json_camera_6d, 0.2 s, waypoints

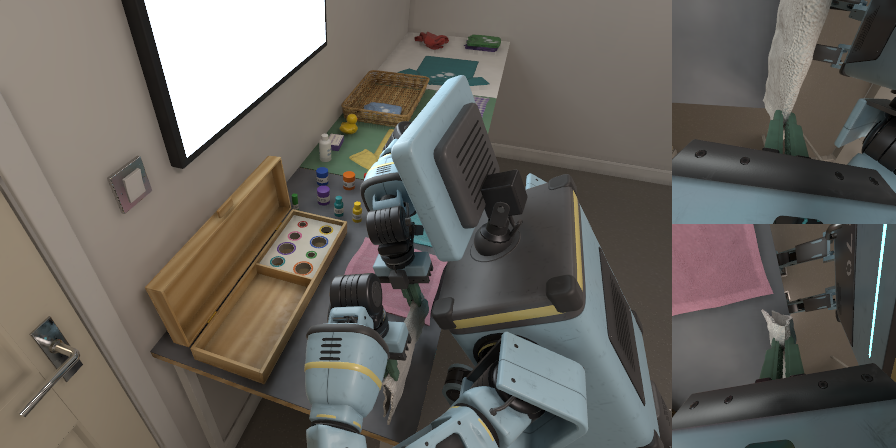R 172 167 971, 34 79 51, 87 -6 -49, 6. L 103 281 836, 33 79 51, 88 -6 -48, 5. Base. Camera 899, -2 -77 -64
{"right": {"position": [0.172, 0.167, 0.971], "rotation": [0.357, -0.609, 0.709, 0.869, -0.061, -0.491], "gripper": 0.006}, "left": {"position": [0.103, 0.281, 0.836], "rotation": [0.348, -0.611, 0.711, 0.876, -0.058, -0.479], "gripper": 0.005}, "base": [0.000, 0.000, 0.000]}

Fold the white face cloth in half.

{"right": {"position": [0.169, 0.174, 0.979], "rotation": [0.357, -0.603, 0.713, 0.862, -0.081, -0.501], "gripper": 0.007}, "left": {"position": [0.099, 0.288, 0.844], "rotation": [0.348, -0.611, 0.711, 0.869, -0.074, -0.489], "gripper": 0.007}, "base": [0.000, 0.000, 0.000]}
